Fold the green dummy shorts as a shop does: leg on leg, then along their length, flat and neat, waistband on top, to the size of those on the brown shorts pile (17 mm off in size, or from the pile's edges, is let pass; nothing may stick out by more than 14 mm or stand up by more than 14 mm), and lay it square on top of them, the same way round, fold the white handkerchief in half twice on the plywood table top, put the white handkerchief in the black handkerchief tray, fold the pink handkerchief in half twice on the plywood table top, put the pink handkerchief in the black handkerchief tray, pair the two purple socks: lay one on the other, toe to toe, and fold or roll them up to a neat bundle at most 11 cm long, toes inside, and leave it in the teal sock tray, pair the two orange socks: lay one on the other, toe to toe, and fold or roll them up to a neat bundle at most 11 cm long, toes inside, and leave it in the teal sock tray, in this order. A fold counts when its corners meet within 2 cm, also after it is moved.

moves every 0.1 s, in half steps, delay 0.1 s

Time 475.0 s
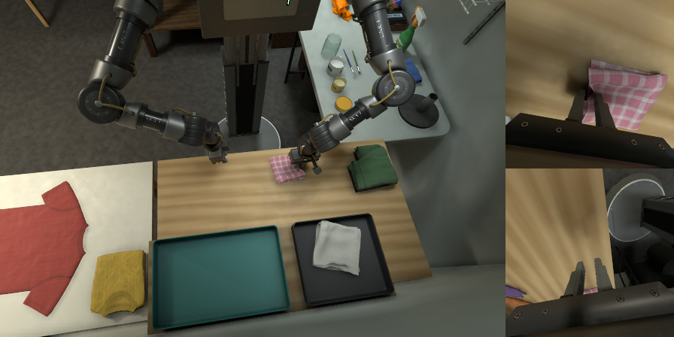C568 R481740357524597503487500599020e407649352 L557758359498600500402498481015e605652376

hold
hold
hold
L496502499500500498497
L494502500499500496494
hold
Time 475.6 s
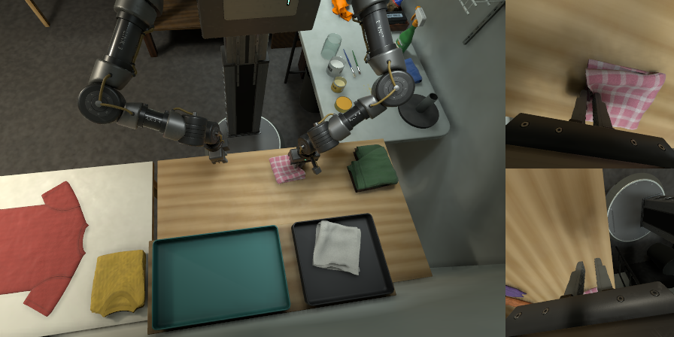C568 R481740357524597503487500599020e407649352 L557758359499600500402499481012e604652375

L494502500502500500497
L494502500
L493504498500500500505
hold
hold
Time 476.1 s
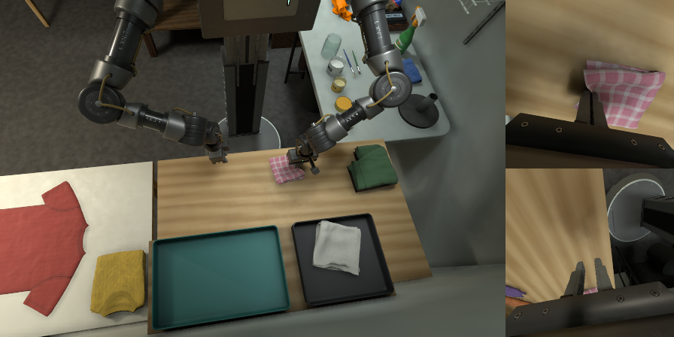C568 R481740357524597503487500599020e407649352 L555758359500600500402500481002e602653375

L498502500500500500497
hold
hold
hold
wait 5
L498492500500500506500
